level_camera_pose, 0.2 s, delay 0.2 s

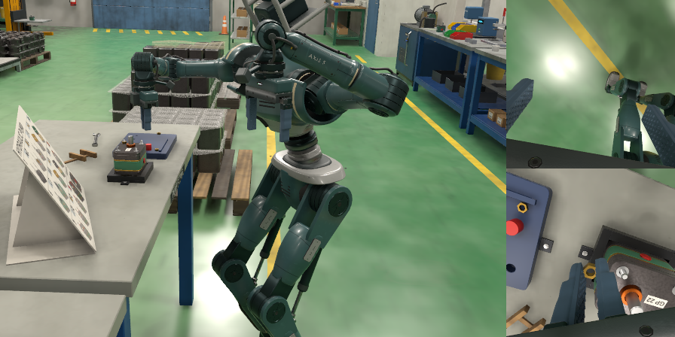R -336 481 1774, 1 100 1, 52 0 -85, 12. L 42 330 1209, 1 100 -1, -58 1 81, 110. Base. Camera 623, 1 33 94, 100 -3 0
R416620694501600501552500415012 L510583552501600499442501581110 B500500500

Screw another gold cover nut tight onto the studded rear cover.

R414618668500600500587500452000 L510582552501600499442501581110
